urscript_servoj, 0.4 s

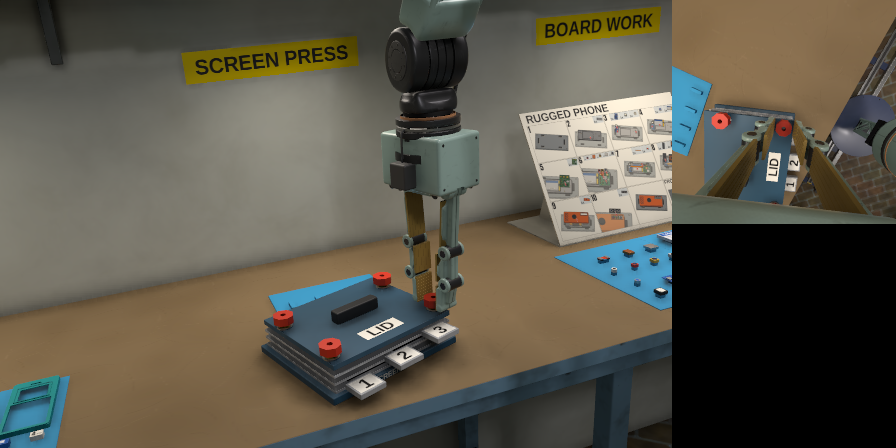R joints 87 28 121 0 31 77, 65 -627 892, 0 0 -100, -28 96 0, 37. Torso joints 27. Base. Camera 442 106 1277, -29 -91 -31, -94 33 -9
servoj([1.5158, 0.4869, 2.1066, 0.0054, 0.5458, 1.3367])
rq_move(201)
set_torso([0.027])
set_base([0.000, 0.000, 0.0000])

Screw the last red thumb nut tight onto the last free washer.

servoj([1.5161, 0.4879, 2.1051, 0.0068, 0.5485, 0.6743])
set_base([0.000, 0.000, -0.0003])
